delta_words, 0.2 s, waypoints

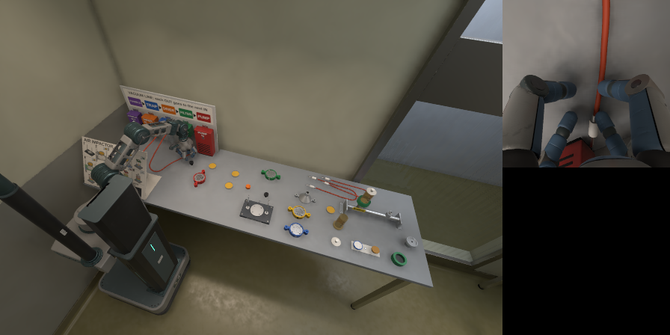R -382 1160 1126, 1 100 3, 3 -3 100, 44, tips 0 -31 157, 35 0 158, 0 31 158, -31 0 157. Base. Camera 1183, 5 75 67, 100 -6 0

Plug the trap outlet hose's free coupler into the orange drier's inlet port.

R down 5 away 1 tipright 1 open 2t500500500i491500498m500502500r500500500 B500500500
